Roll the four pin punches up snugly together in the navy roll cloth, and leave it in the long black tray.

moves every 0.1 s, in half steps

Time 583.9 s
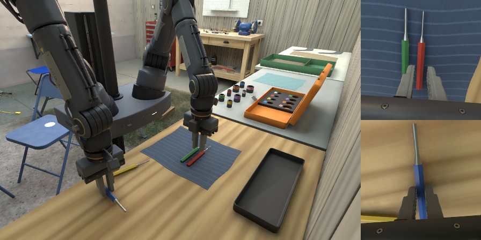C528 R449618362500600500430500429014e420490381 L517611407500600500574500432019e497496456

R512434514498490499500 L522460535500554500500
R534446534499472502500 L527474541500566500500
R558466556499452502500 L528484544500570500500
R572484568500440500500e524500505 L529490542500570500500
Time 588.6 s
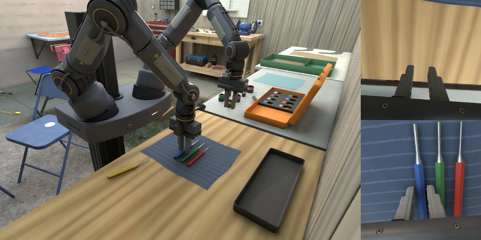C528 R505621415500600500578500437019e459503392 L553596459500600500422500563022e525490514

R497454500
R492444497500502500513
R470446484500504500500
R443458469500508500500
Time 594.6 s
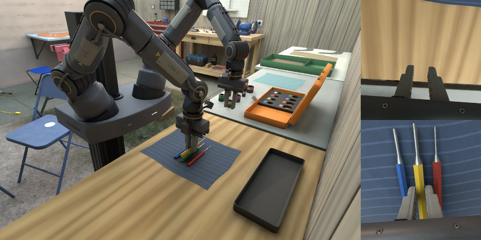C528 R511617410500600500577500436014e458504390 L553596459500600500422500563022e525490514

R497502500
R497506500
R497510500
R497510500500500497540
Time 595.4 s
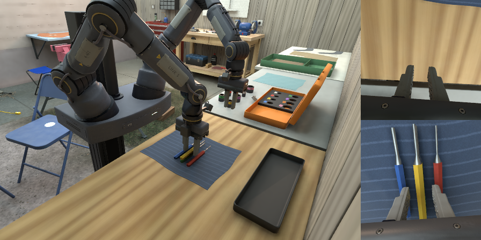C528 R511619410500600500577499436042e459505390 L553596459500600500422500563022e525490514

R497498500500500500540
R497498500500500500539
hold
hold
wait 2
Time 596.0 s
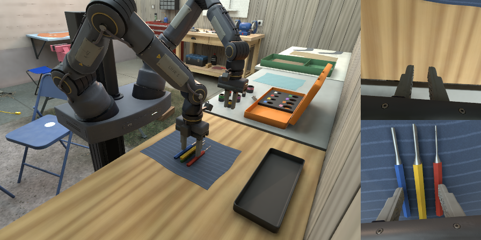C528 R511619410500600500577500437054e459504390 L553596459500600500422500563022e525490514

hold
hold
hold
hold
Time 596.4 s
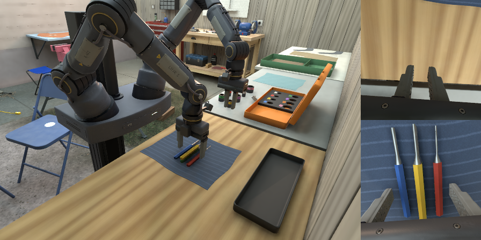C528 R511619410500600500577500437088e459504390 L553596459500600500422500563022e525490514

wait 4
R497496500
R497492500
hold
hold
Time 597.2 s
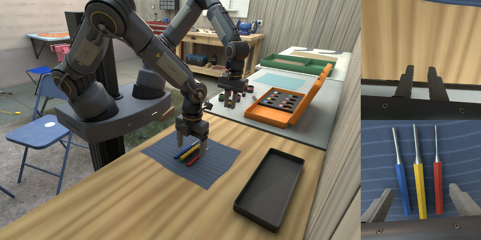C528 R511618410500600500577500436088e459504390 L553596459500600500422500563022e525490514

hold
R500506500
R500514500
R497518500
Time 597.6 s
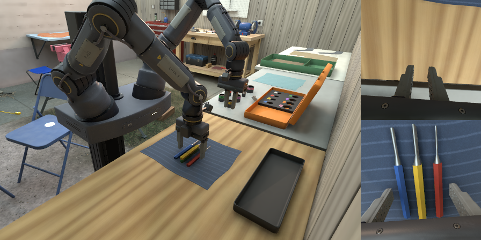C528 R511620410500600500577500437088e460505390 L553596459500600500422500563022e525490514

R497516500
R498510499
hold
R497500500
R497498500500500500460
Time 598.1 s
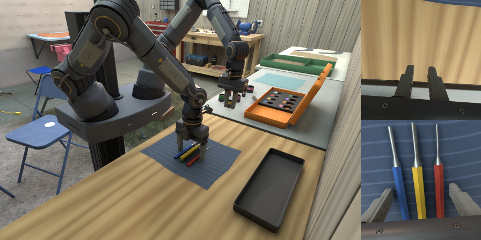C528 R511622410500600500577500436088e461506390 L553596459500600500422500563022e525490514

R497498500500500500460
R499498502500500500460
R499500502500500500460
R497500500500500500473
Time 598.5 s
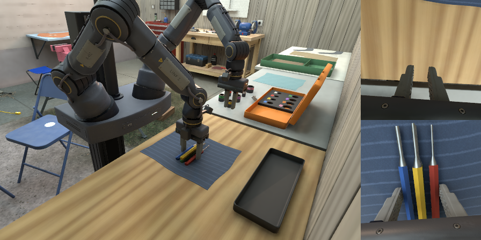C528 R511622410500600500577500436050e461506390 L553596459500600500422500563022e525490514

R498498499
R498498499501500498510 L498500499500500500510
L496504488
R497496500500500500500 L495508472
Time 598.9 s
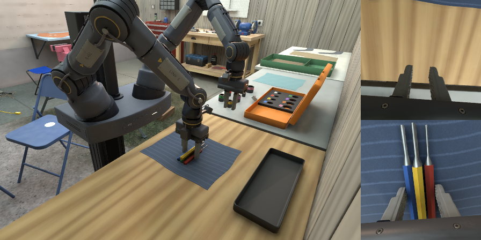C528 R511622410501600500577500436045e461506389 L553596457500600500422500563031e525490514

R497486500 L493516451
R500472500 L490524431
R498454499 L489530416
R501442491500500500477 L488532406
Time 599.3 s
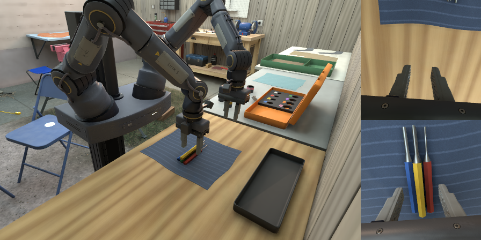C528 R511615410500600500577500437055e458503390 L552602441500600500422500563032e530495503

R509458460 L488534403501502498500
R519482425 L489534401
R524498407 L491536405
R527502404 L491538413
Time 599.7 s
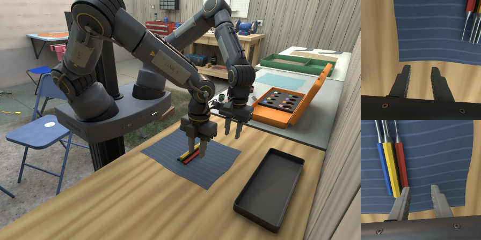C528 R516611394500600500577500437032e454504384 L550610420500600501423500563032e534505485

R526506405 L493546441
R524512414 L495552472
R516528443e508544471 L499546492
R507544473e514542480 L498534499
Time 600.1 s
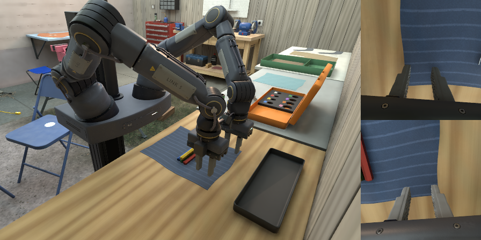C528 R520614379500600500577500437032e454512378 L549619414500600501423500564032e536514475

R501544491e515532489 L499524502
R501532498e513522495 L499516502
R499522502e510514497 L499508502
R498516503e507510500
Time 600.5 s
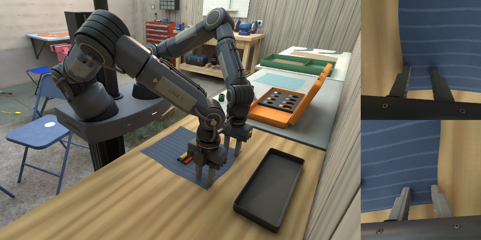C528 R520623378500600500577500436032e457517376 L549623414501600500423500564032e536515474

R497508500
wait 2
R496504502500500500490 L497504505502500501490
R494504505500500500490 L493504507500500500490
R490504507502500501490 L490504510500500500490
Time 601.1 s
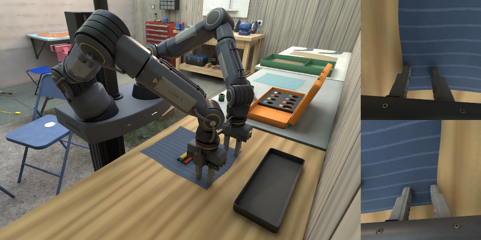C528 R520623378501600500577499437030e457517376 L549623414501600500423500564032e536515474

R489504509502500501490 L487504511
R486504510500500500490 L486504512
R485504511500500500490 L486504512502500501490
R489504509502500501490 L489504512502500501490
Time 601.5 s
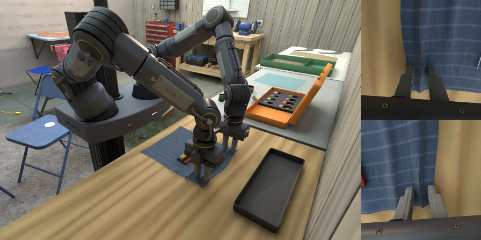C528 R518623380501600500577499436021e456515376 L547623416501600500423501563022e536514475

L493504507502500501490
R495504504500500500494
R495504504499500502494 L498504503502500501494
L498504503500500500494
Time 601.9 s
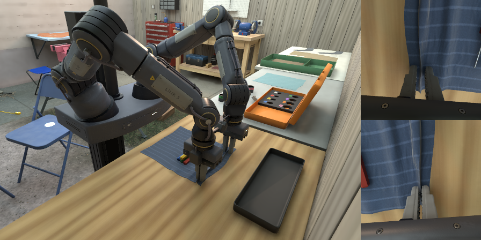C528 R518623380501600500577499437004e456515377 L547623416501600500423500563012e535513475

L498504503500500500494
hold
hold
hold
hold
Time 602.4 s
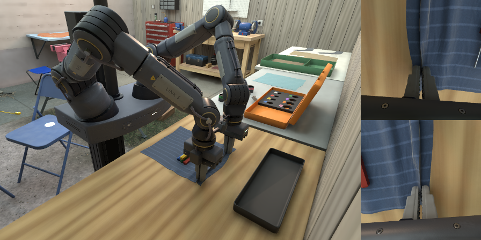C528 R518623380500600500577499437004e456515377 L547623416501600500423501564004e535513475

R494490505 L494492505
R489476509 L489478509e501490516
R481460516501500498495 L481460516500500500495e495476524
R470452525 L473452525e488462528
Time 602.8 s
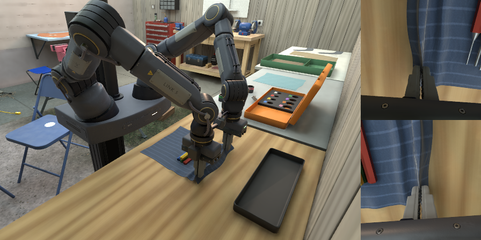C528 R515619382500600500577500437003e453511377 L545619418501600500423500563003e535510478

R458450531500500500500 L460452533e481454531
R451452538 L454454541
R447456541 L453458542
R445464542 L450464543
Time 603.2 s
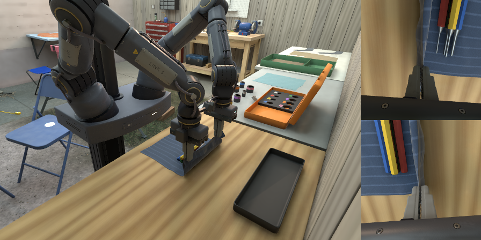C528 R506608389501600500577499437002e445500381 L536609426501600500423501564002e530500486

R444488544 L446486545
R444514544 L446512545
R456530535 L459528537
R466536527 L468534528
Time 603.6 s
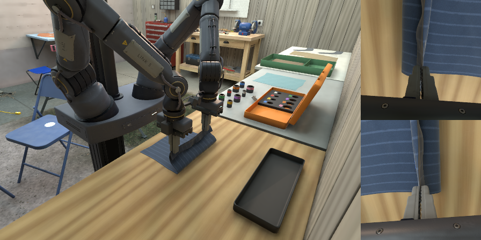C528 R495610398501600500577499437002e441496384 L525610434501600500423501563002e526495489

R478540517 L480538518
R487540508 L489540509
R497536500 L498534503
R502528497500500500521 L503528500500500500521
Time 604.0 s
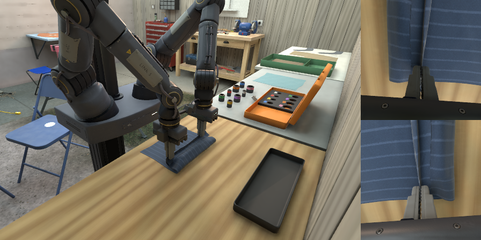C528 R492618400500600500577500437002e446499383 L523618437500600500423500564002e527498485

R501516498 L503516500
hold
hold
hold
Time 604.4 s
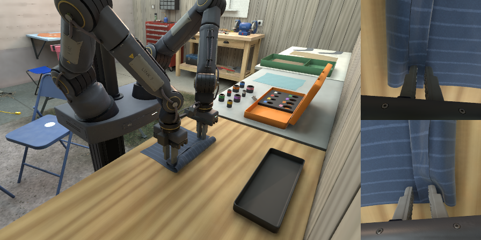C528 R493620400500600500577500437023e447500383 L523620437500600500423500563019e528499483

hold
R500496500 L500496500
R500484500 L500482500
R497470505500500500509 L495470504500500500509
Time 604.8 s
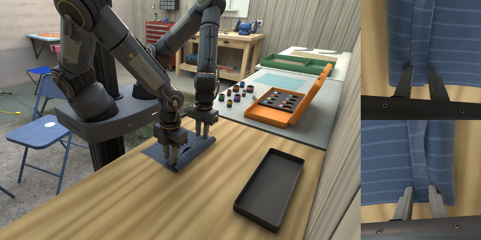C528 R493620400500600500577500437023e446499383 L523620436500600500423500563023e528498484

R474468523 L471468521
R449474545 L445474542
R428484559 L424484559
R421496566 L416496566500500503500
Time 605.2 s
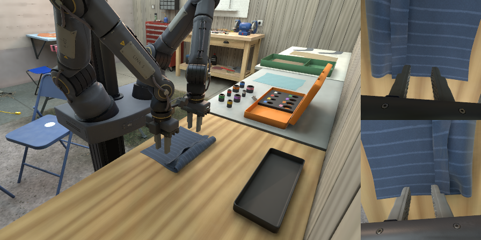C528 R483614408500600500577500437032e441492388 L513614444500600500423500563032e522491489

R432514557 L429514555
R450528543 L447530543
R473536525 L468536524
R490534510 L489536509
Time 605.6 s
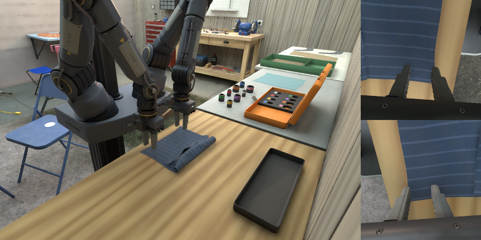C528 R473619417500600500577500437032e445490394 L502619453499600500423499563032e517490484

R496528502 L499528502
R499520502 L500520500
L497510500
R499502502
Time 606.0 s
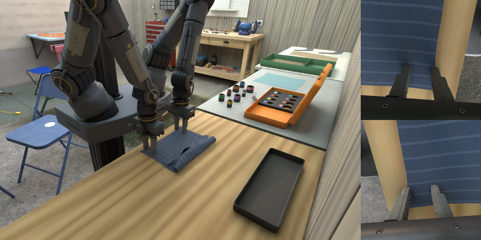C528 R472623417500600500577500437032e450492395 L502623453499600500423499563032e517492479

hold
hold
R502504497500500500490 L501504498500500500490
R506504495500500500490 L505504496500500500490
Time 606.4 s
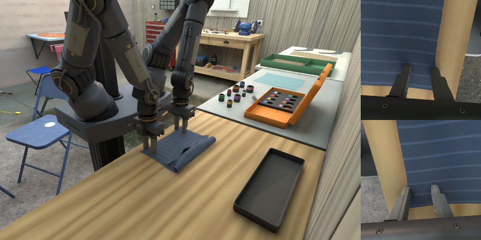C528 R473623417500600501577500437032e450493395 L502623453500600500423499564032e517492479

R507504493500500500490 L507504493500500500490
R509504491 L509504494
R509504491500500500490 L510504493500500500490
R511504491500500500490 L511504491500500500490
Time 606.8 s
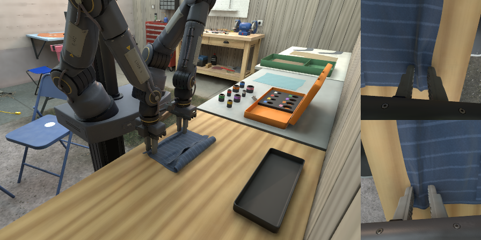C528 R474623416500600501577501437022e449494393 L503623452499600501423499563020e519493480

R507504493500500500490 L509504494500500500490
L504504498500500500494
L501504498500500500495
R500504500500500500494 L499504502
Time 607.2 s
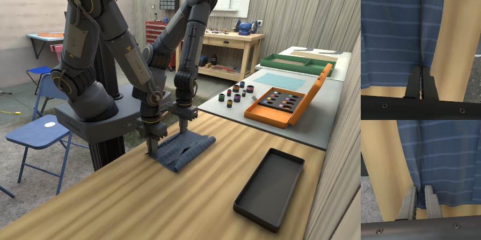C528 R475623415500600501577501437007e449494392 L505623451499600501423499564003e520493480

R500504500500500500494
hold
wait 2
R502490497500500500490 L503492500
R507476493 L506478495
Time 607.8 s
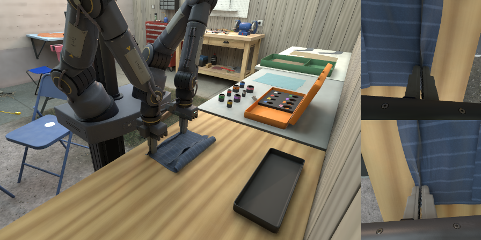C528 R476622415500600501577501437002e448494392 L505622451499600501423499564003e520493481

R515462486 L516460487
R525454479 L526450481
R532452472 L535450476
R539450466 L543450467
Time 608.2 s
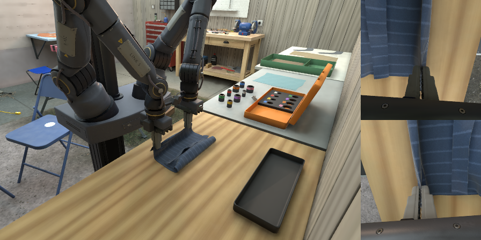C528 R480615411500600501578501437002e440491389 L509614447499600501423499564003e521490490

R540450465 L545452464
R544452462 L545450464
R546458459 L547452465
R546466459 L548458463
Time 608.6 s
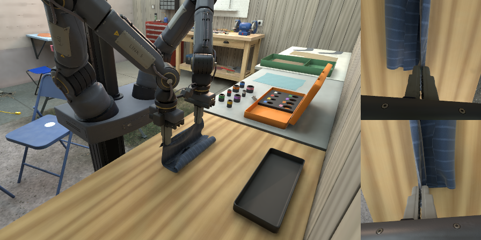C528 R491603402500600501578501437002e436491386 L520603439499600501423499564003e522490495

R549482459 L552478458
R550498457 L555502458
R548518456 L555524458
R545532461e539542476 L551536460
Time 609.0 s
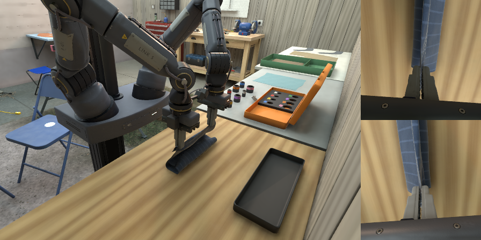C528 R502602393499600502578501437002e440496383 L532602429498600501423498564003e527495490

R536540469 L539544469
R529544474 L531548478
R519546484 L519546487
R509544491 L509542494
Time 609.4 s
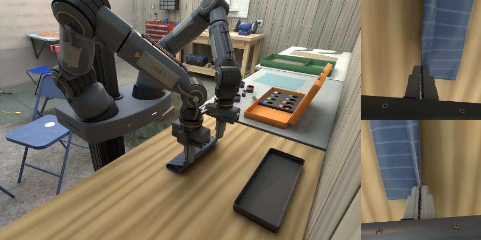C528 R508610387499600502578501437002e448504379 L538611424498600501423498564003e532503483

R502540497 L503540500
R497538500 L498540503
R496536502 L497538505
R495530504498500499518 L497528505500500497518
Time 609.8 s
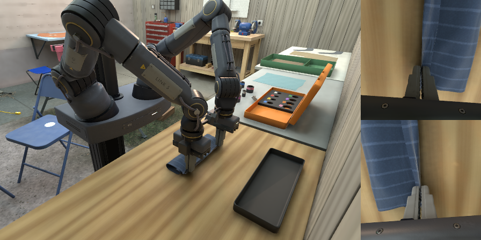C528 R509620387500600501578501437002e451509378 L539620423499600501423499564003e534508480

R493516503 L497516505
hold
L498500503500500500500
hold
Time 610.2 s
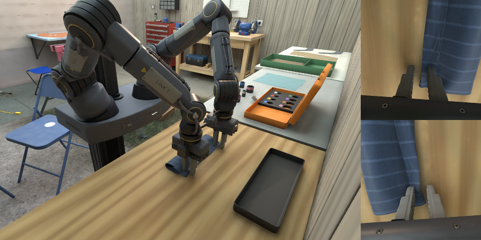C528 R508622387500600501578500437020e452509378 L539622423499600501423499564021e534508479

R500500503
R502500501 L500500500
R509500494 L507500493
R516500487 L516500487
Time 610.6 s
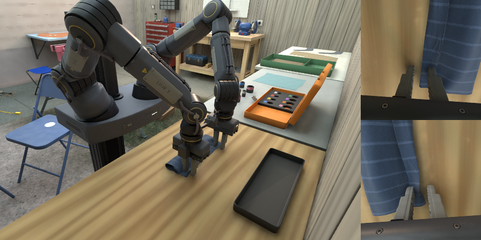C528 R509622386500600501578500437020e453510378 L540622423499600500423499564021e534509479

R524500480 L524500480
R529498476 L528500478
R530498475 L530498475
R526494477 L526496477
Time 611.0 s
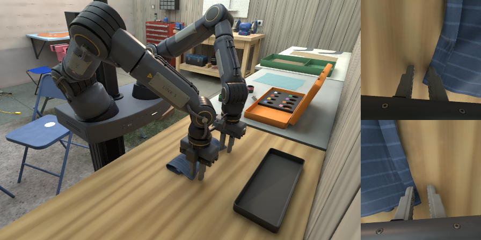C528 R516622381500600501578500437020e455514377 L546623418499600501423499564021e536513477

R519476484 L519476484e506508502
R509456494500500500540 L507456493500500500540
R487450511500500500540 L490448510500500500540
R467458526500500500540 L469456527498500499540
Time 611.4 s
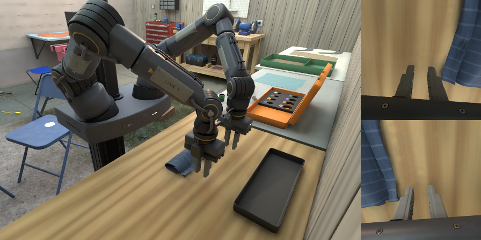C528 R517615380500600501578501437028e453511377 L548615416499600501423499564024e535511479

R449476540500500500540 L450476543498500499540
R440492550500500500529 L439492552500500500534
R436500552 L437500554
R441500549 L442502550
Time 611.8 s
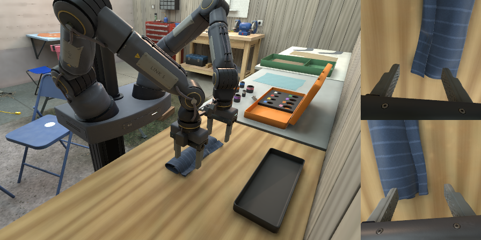C528 R505612389500600501578500437072e447502380 L536612426499600500423500563072e531502485

R455500536 L455500539
R470502525 L469500527
R485500514 L484500513
R494500505
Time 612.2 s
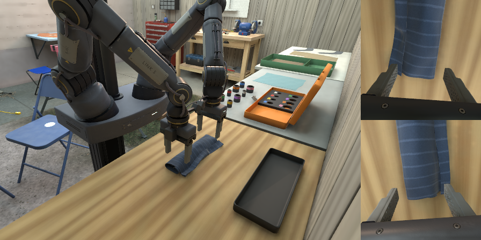C528 R499613395500600501578501437072e444499382 L529613432499600500423499563073e529498487

hold
hold
R495506504498500499496e503506495 L495506504501500498494
R491514509 L490514507
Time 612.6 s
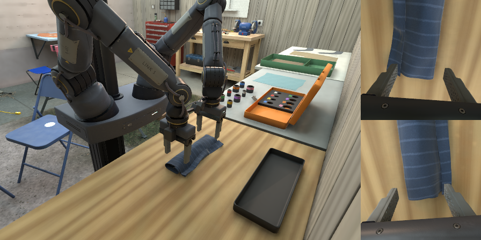C528 R498613395500600500577500437072e444499382 L529613433500600501423499563073e528498487

R490522510 L489522509
R493524507 L491526509
R495524504 L494526505
R498522503 L496522502
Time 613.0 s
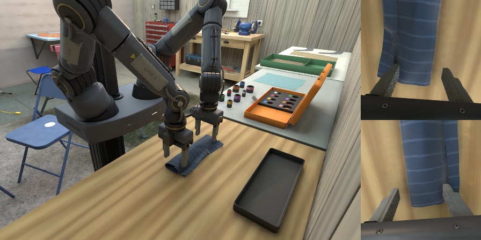C528 R497619397500600500578500437068e447501382 L527619434500600501423499563067e529500484

R497520500 L500518500
R501514498 L501514498
R505508496 L505508496
R507506493 L509506494
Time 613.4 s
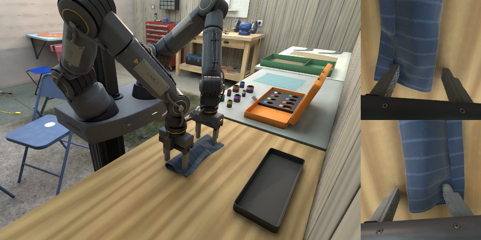C528 R498622396500600500578500437068e449503381 L528622433500600501423499564067e530502482

R506506495 L506506495
R503506500 L501506498
R500504500
L499504502
